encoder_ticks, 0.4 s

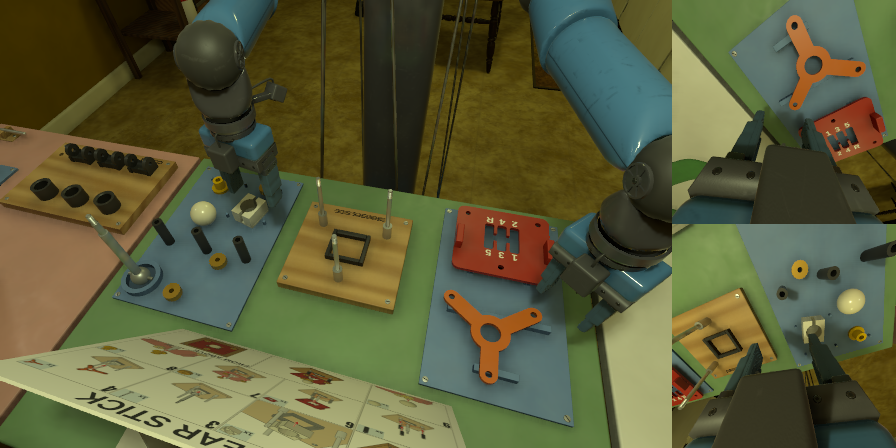R joints -13 -9 103 0 -94 23, 370 -149 125, 0 1 -100, -18 -98 -1, 67. L joints 17 3 84 0 -88 -60, 436 327 96, -1 0 -100, -68 -73 0, 55. Torso joints 830. Base. Camera 738 123 558, -59 -22 -77, -28 96 -6
1905,1942,3221,2053,982,2312,67,2243,2087,3007,2045,1045,1362,55,830,0,0,2048

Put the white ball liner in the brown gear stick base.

1995,1887,3148,2049,1110,2269,58,2206,2082,2924,2046,1136,1287,38,830,0,0,2048
